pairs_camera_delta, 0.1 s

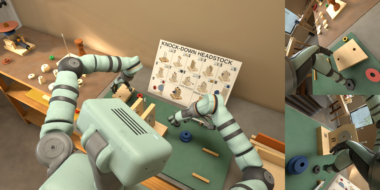R 161 119 954, -2 38 93, -100 6 -5, 44, tips 13 11 105, 20 66 105, 5 70 105. L -100 -18 1128, 18 75 64, 95 5 -32, 81, tips 13 10 103, 20 -87 105, 5 -90 105. Base. Camera 908, -3 -68 -74

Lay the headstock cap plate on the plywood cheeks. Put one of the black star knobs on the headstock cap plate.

R: position x=+7 y=-2 z=+23 rotation rx=-6.7 ry=+9.1 rz=+12.9 grip=+1 thumb thumb_x=+0 thumb_y=-1 thumb_z=+0 index index_x=+0 index_y=+2 index_z=+0 middle middle_x=+0 middle_y=-2 middle_z=+0 | L: position x=-3 y=-15 z=+28 rotation rx=+6.3 ry=+3.0 rz=+11.9 thumb thumb_x=+0 thumb_y=+0 thumb_z=+0 index index_x=+0 index_y=-2 index_z=+0 middle middle_x=+0 middle_y=+0 middle_z=+0 | base forward=+0 left=+0 turn_left=+0.0
